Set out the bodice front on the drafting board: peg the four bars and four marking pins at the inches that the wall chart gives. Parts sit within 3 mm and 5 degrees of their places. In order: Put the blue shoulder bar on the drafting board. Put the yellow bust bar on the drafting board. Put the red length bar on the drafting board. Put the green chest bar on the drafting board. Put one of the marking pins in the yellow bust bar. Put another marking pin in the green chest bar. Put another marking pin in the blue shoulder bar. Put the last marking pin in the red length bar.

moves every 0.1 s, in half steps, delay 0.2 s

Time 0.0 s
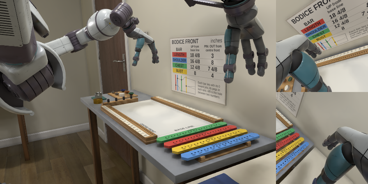C512 R568526408500600500575500567119t521486652i530630654m506630655e447448350 L507525552500600500426500433119t521514652i530370654m506370654e406495613

hold
B500500495
B500500482
B500500464
B500500447
B500500435
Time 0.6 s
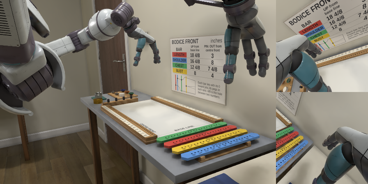C512 R567526402500600499577501564119t521486652i530630654m506630655e445448349 L510525548500600500424500435119t521513652i530370654m506370654e409495613

B500500429
B500500429
B500500435
B500500446
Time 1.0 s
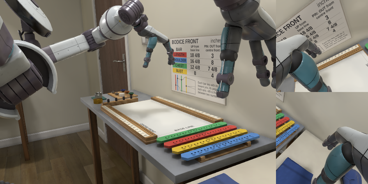C512 R553526365500600500587500549119t521486652i530630654m506630655e425448336 L523525518500600500413500450119t521513652i530370654m506370654e434495602

B500500462
B500500480
hold
hold
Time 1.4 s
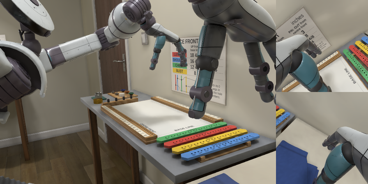C512 R538526339500600501593500537119t521486652i530630654m506630655e405448327 L529525495500600500407500463119t521514652i530370654m506370654e456495589

hold
hold
hold
L503498485t500498501i500502501m500502500
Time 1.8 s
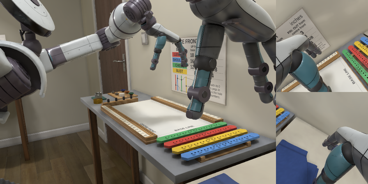C512 R538526340500600500593500537119t521486652i530630654m506630655e404448327 L530525496500600500407500463119t521514652i530370654m506370654e457495588

L506498475t500495501i500506501m500506500
L506498477t500492501i500508501m500509500
Lt500490501i500509500m500510500
Lt500489500i500509500m500511500
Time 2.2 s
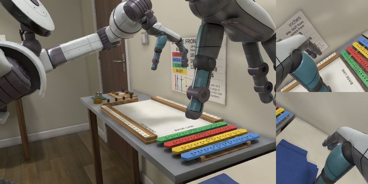C512 R537526339500600500593500537119t521486652i530630654m506630655e404448327 L530525492500600500407500463111t522508653i530377655m506376654e459495585

Lt500489500i500510500m500511500
Lt500490500i500510500m500511500
Lt500490500i500511500m500511500
Lt500489500i500511500m500511500
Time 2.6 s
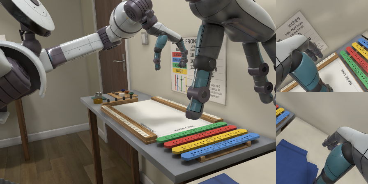C512 R537526339500600500593500537119t521486652i530630654m506630655e404448327 L530525492500600500407500463084t522495653i530390655m506390654e459494585

Lt500490500i500511500m500511500
L497504496496498503500t500490500i500511500m500510500
L494508489492498503500t500491500i500511500m500510500e500500500
L492514481487496506500t500491500i500505500m500505500e496494503
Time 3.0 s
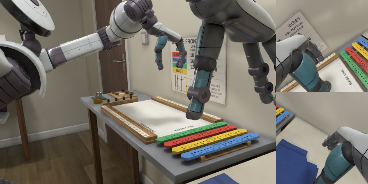C512 R537526339500600500593500537119t521486652i530630654m506630655e404448327 L530525491500600499407499463058t522482653i530404655m506404655e459495585

L487518474481494509500t500492500i500505500m500505500e496494503
L484522466476492513500t500497500m500504500e498496500
L478522459472490515500t500501500i500502500m500501500e496494503
L474524456467486518500t500494499i500506499m500502500e494490503
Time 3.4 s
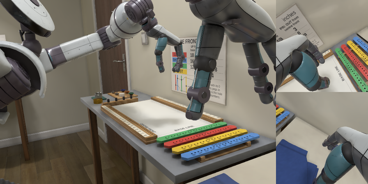C512 R537526339500600500593500537119t521486652i530630654m506630655e404448327 L528529486494599487409489460041t522473653i530412655m506411654e458494585

L471524450461482521500t500498500i500501500m500501500e493490505
L466522445458478526500t500495499i500503499m500502499e495496505
L463520442457472530500t500501500i500498500m500501500e496496503
L460512438454468537500m499500500e493490505
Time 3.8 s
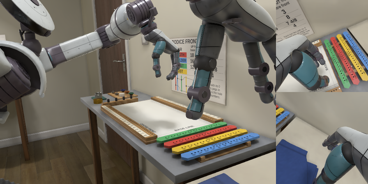C512 R537526339500600500593500537119t521486652i530630654m506630655e404448327 L522533476485593466416470456036t522470653i530415654m506413654e458492585

L460506438453462541500m500499501e491490508
L462500438451458545500e490490510
L465494439452452549500e490490510
L471484442453448555500e493492505
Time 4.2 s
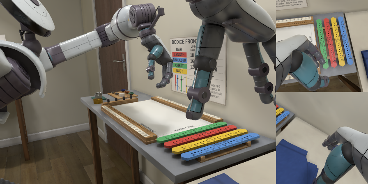C512 R537526339500600500593500537119t521486652i530630654m506630655e404448327 L514534462476572434439436453037t522471653i530413654m506413655e456490586

L478478445454444561500e493492505
L487474452455440565500e491488506
L496468458458438569500e489488508
L506468466460436572500e491494508
